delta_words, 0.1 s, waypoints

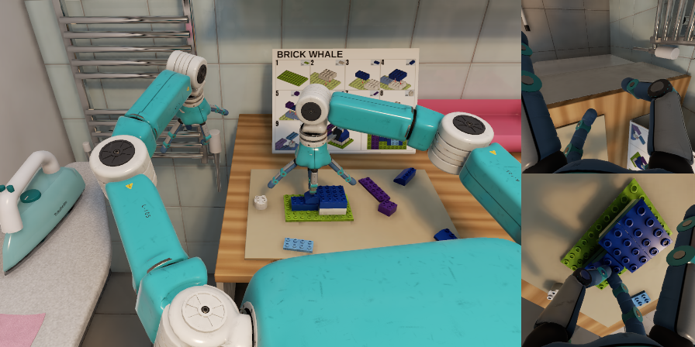R 113 594 782, 4 100 -1, 0 -1 -100, 0, tips 0 -4 123, 95 0 110, 0 7 123, -96 0 108. L -172 528 928, -5 93 36, -65 -30 69, 46, tips 0 30 123, 96 0 108, 0 -30 123, -96 0 109. Base. Camera 667, -1 58 82, 100 1 0

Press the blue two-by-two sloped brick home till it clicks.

R down 10 away 1 tipaway 0 open 1t500505498i496500503m500494497r505500504 L right 1 tipaway 0 close 1t500500500i499500501m500500500r500500500 B500500500
